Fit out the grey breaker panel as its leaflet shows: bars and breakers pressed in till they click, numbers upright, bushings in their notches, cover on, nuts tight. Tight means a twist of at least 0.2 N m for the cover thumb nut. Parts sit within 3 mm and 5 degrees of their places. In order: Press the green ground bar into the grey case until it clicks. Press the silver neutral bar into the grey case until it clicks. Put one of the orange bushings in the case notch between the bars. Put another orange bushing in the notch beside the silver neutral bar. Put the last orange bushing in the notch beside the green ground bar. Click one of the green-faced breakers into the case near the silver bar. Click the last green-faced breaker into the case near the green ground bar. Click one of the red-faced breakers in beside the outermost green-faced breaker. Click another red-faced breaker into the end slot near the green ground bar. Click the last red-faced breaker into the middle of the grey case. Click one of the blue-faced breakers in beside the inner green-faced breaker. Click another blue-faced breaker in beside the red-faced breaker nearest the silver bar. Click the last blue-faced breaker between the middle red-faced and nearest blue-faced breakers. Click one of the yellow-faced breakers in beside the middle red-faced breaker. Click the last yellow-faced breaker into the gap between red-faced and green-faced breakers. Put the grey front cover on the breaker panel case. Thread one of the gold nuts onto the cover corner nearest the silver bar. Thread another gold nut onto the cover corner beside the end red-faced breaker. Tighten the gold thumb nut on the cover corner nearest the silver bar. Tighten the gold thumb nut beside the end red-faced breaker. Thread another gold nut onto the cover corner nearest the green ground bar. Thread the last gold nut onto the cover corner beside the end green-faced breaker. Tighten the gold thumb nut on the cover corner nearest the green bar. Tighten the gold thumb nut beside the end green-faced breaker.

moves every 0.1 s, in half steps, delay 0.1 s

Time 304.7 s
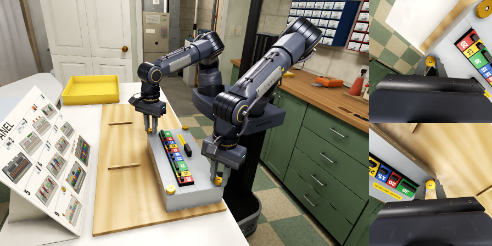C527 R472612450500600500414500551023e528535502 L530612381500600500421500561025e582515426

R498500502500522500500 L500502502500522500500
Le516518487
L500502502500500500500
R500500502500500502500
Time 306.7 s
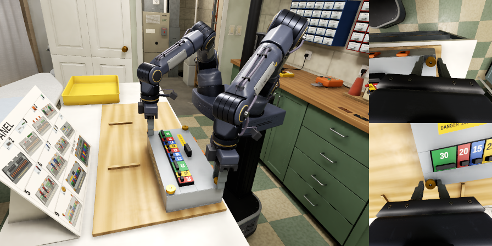C527 R472612450500600500529500404034e519526507 L530612381500600500525500403035e574510431

R503498504500384500500 L500498502500380500500
R501498504500386500500 L502498502500382500500
R501498504500384500500 L500498502500380500500
R500498502500386498500e479498507 L500498502500382500500
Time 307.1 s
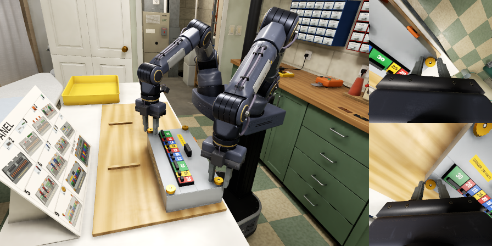C527 R472612450500600500591500459034e515524509 L530612381500600500590500457035e568509433

R500498502500384500500 L501498504500380500500
R501498504500382500500 L501498504500380500500
R501498504500384500500 L501498504500380500500
R501498504500384500500 L500496502500380500500
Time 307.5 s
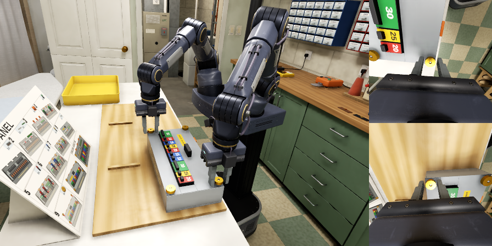C527 R472612450500600500592500540034e510522511 L530613381500600500591500541035e562508436

R502500502500384500500 L500498502500380500500
R500498502500384498500e477504508 L500498502500380500500
R500498502500384498500 L501498504500380500500
R501498504500384500500 L501498504498382500500e474504512
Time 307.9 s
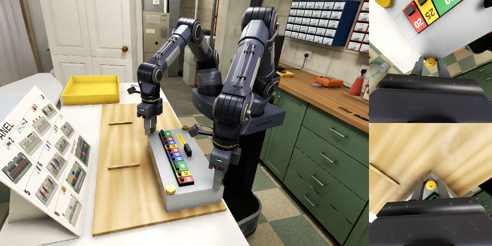C527 R472612450500600501530499595034e505522514 L530612381500600501526500597035e556508440

R503498504500386500500 L503498504498382500500
R501498504500386500500 L502498502500380500500
R500498502500384498500 L500498502500380500500
R500500502500388498500 L498498502500386500500
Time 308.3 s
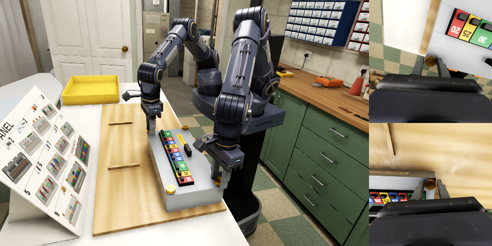C527 R472612450500600501449499586034e500522517 L530613381500600500442500582035e550509443

R500500502498420500500 L501498504500418500500
R503498504498452500500 L502496502500450500500
R503498504500466500500 L503498504500466500500e473514510
R501498504500470500500e463518512 L500498502500468500500
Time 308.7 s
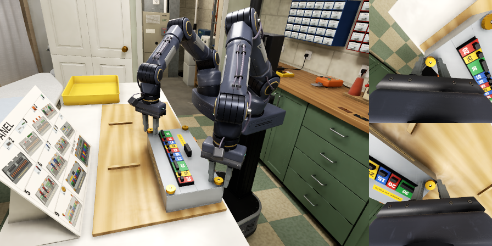C527 R472612450500600500412500548034e496523519 L530612381500600500409500541035e545510445

R500500502500470498500e435534524 L499498504500468500500e460522514
R499498504500470498500e423548528 L501498504500468500500e441534521
R502500502500470500500e423564528 L501500504500470500500e425552528
R500498502498478500466e441560521 L500498502500478500465e441548521
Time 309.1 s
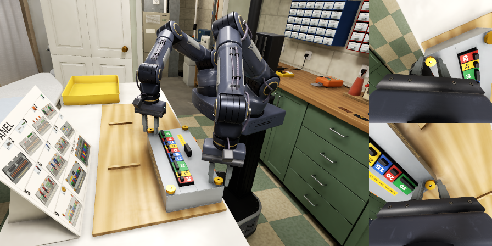C527 R472612450500600501404500527034e485528523 L530613381500600500402500518035e536515449

R500496502498488500500 L500496500498488500500
R500496502
L503498504500500500500
hold
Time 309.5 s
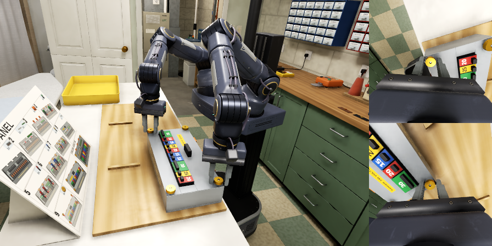C527 R472612450500600500402500519025e477535527 L530612381499600500401499510026e529520453

hold
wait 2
R498498502500548500500 L503500504500548498500
R498498502500596500500 L503500504500596498500
R500498502500616502500e509494495 L503500504500618498500
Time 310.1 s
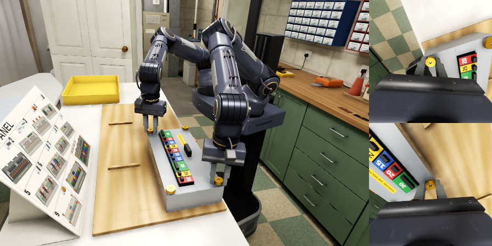C527 R472612450500600500405500531025e478535526 L530612381499600500403500522025e530520452

R500498502500620502500 L503500504500620498500
R500498502500616502500 L503498504500616498500
R500498502500616502500 L503498504500618500500
R500498502500618502500 L503498504500620500500e528486486
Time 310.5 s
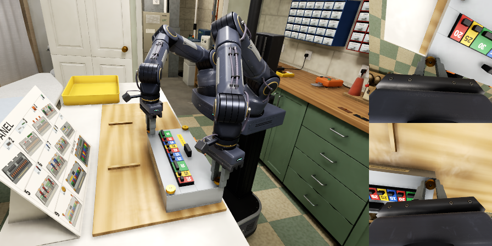C527 R472612450500600500461500592025e480533526 L530612381500600500452500588025e536515449

R500498502500612502500 L503498504500614500500
R500498502500586500500 L503498504500590500500
R500498502500558500500 L503498504500560500500
R500498502500542500500 L503498504500542500500
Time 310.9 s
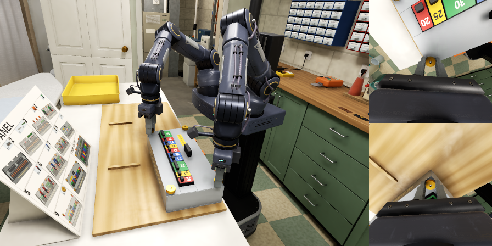C527 R472612450500600500535500594025e483530525 L530612381500600500528500596025e542511447

R500498502500540500500 L503498504500540500500
R500498502500538500500 L503498504500540500500
R500498502500542502500 L503498504500544500500
R500498502500570502500 L503498504500572500500
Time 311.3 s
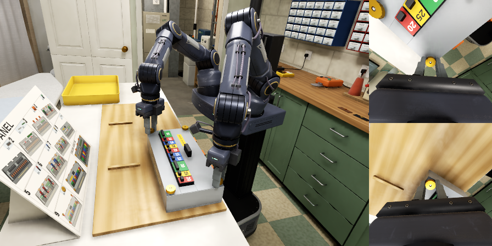C527 R472612450500600500561500579025e484528524 L530612381500600500555500584025e545510445

R500498502500598500500 L503498504500600500500
R500498502500612500500 L503498504500614500500
R500498500500616502500 L503498504500618500500
R500498500500616502500 L503498504500618500500
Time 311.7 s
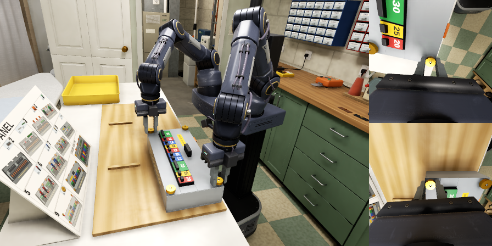C527 R472612450500600500597500526025e488526522 L530612381500600500594500533025e551509443

R498498500498618502500 L503498504500620500500
R498498500498616502500 L501498504500618500500
R498498502498618502500 L501498504500620500500
R498498502498618502500e519494491 L501498504500620500500
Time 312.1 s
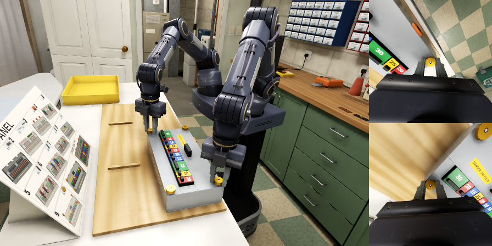C527 R472612450501600501584500445025e492524520 L530612381500600500587500451025e558508439

R498498502500618502500 L501498504500620500500
R498498502500618502500 L501498504500618500500
R498498502500618502500 L501498504500618500500
R498498502500618502500 L501498504500620500500e520504487
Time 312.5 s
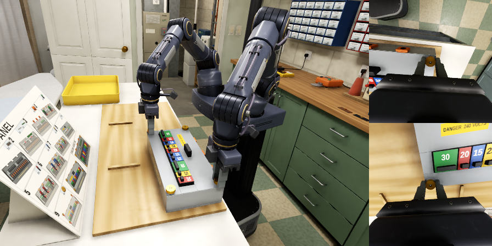C527 R472612450501600500513500401025e497523518 L530612381500600500519500402025e564508436

R498498502500618502500 L501498504500620500500
R498498502500618502500 L501498504500618500500
R498498502500618502500 L501498504500618500500
R498498502500616502500 L501498504500618500500
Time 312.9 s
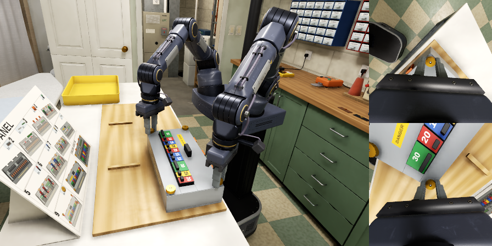C527 R472612450500600500434500425025e502522516 L530612381500600500437500422025e569509433

R498498502500616502500 L501498504500618500500
R498498502500616502500 L501498504500616500500
R498498502500610502500 L501498504502610500500
R498498502500580502500 L501496504502582500500
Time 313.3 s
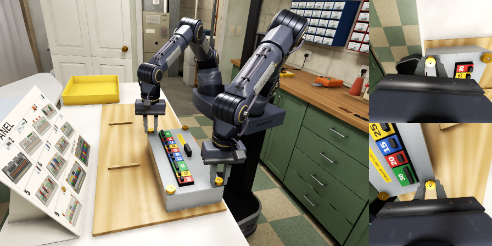C527 R472612450500600500400500501025e508522513 L530613381500600500400500498025e574511430

R498498502500550502500 L501496504500550500500
R499498504500534502500e533514481 L501496504500534500500
R499498504500530502500e562526468 L501496504500532500500
R499498504500530502500e571540461 L501496504500530500500
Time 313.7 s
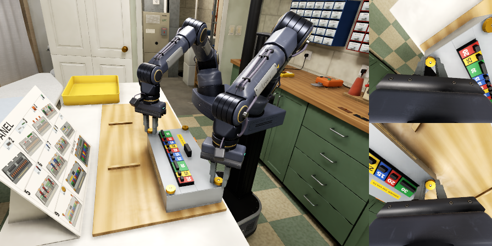C527 R472612450501600500411500545025e512523510 L530613381500600500409500542025e577512429

R499498504500532502500e572554458 L503496504500530500500
R497500507502532502500e574578454 L501498504500532500500e514512488
R499498504500524502510e559578463 L501498504500524500510e524518484
R498496502500510502509 L501496504500510500509
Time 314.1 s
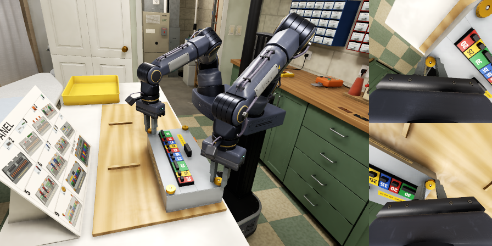C527 R472612450501600500423501564025e527533502 L530613381500600500421500562025e579513428

hold
hold
R501500504500474502500 L502500502500476502500
R502500502500428502500 L502500500500434500500
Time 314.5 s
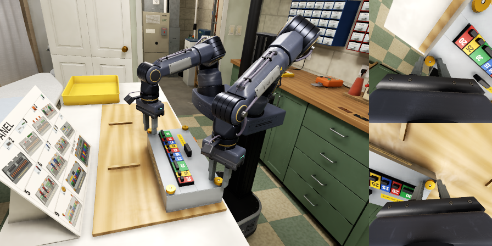C527 R472612450501600500426500568035e530538500 L530612381501600500424500565034e581514427

R503498504500396500500e492492503 L500498502500404500500
R501498504500386500500 L499496504500392500500
R501500504500380500500 L503496504500388500500
R500498502500384500500e486488504 L500498502500392500500
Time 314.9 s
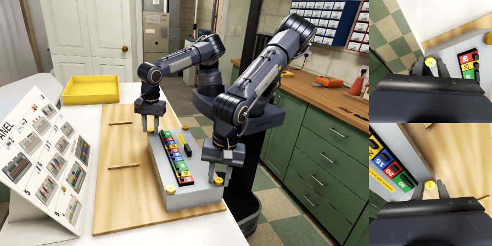C527 R472612450500600500400500509034e530536501 L530612381500600500400500510034e578513428

R500498502500384498500 L500498502500392500500
R500498502500382498500 L500498502500388498500
R501498504500382500500e485488506 L501498504500390498500
R501498504500384500500 L501498504498392500500
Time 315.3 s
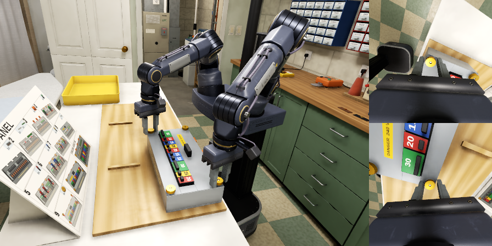C527 R472612450500600500429500430034e526532503 L530612381500600501424500435034e573510431

R503498504500382500500 L502498502498390500500
R501498504500382498500e481490507 L500496502500390500500
R501498504500384498500 L500498502500392500500
R500498502500382500500 L501498504500390500500
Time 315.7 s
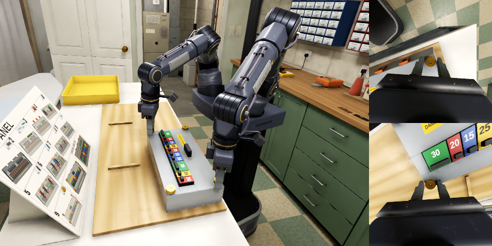C527 R472612450500600500505500400034e524529504 L530612381500600500493500400034e569509433

R502498502500382500500 L501498504500390500500
R501498504500384500500e481492507 L500498502500392500500
R500498502500384500500 L500498502500390500500
R500498502500382500500 L502498502500390500500
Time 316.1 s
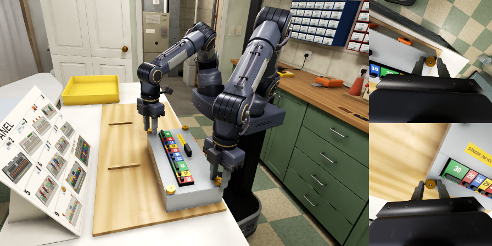C527 R472612450500600500579500439034e520526507 L530613381500600500567500426034e564508436

R500498502500382498500 L501498504500390500500
R501498504500382500500e477494510 L501498504500390500500
R501498504500384500500 L501498504500392500500
R503498504500382500500 L502496502500390500500
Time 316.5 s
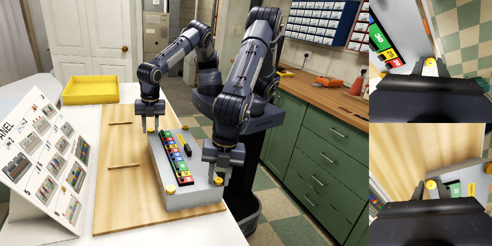C527 R472612450500600500598500519034e515524509 L530613381500600500600500496034e558508439

R500498502500384500500 L500496502500390500500
R500498502500382498500e477500508 L500498502500390500500
R500498502500382498500 L501498504500392500500
R501500504500382500500 L501498504500390498500
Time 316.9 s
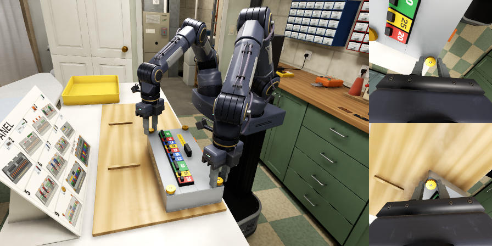C527 R472612450500600500550500587034e510523512 L530612381500600500572500569034e552509442

R501498504498384500500 L501498504500390498500
R501498504500382500500 L500498502498390500500
R501498504500384500500e477502508 L502498502498392500500
R502498502500384498500 L502498502500392500500
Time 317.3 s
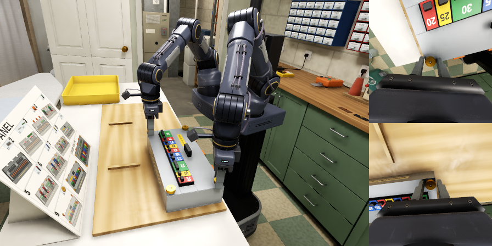C527 R472612450500600500476500597034e504522515 L530612381500600500509499600034e545510445

R502498502500404498500 L500498502500410500500
R501500504500436500500 L499498504500440500500
R501500504500464500500e462510516 L501498504500466500500
R503498504500472500500e439518526 L502498502500474500500
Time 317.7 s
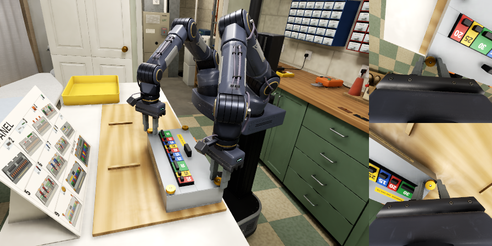C527 R472612450500600501415500552034e500522516 L530612381500600500440500580034e540512447

R498498502498474500500e432526529 L500498502498476500500
R500498502500474500500e435536526 L501498504498476500500
R503500504500472500500e433548525 L503498504500474500500
R502500502500472498500e431564525 L500498502500474500500
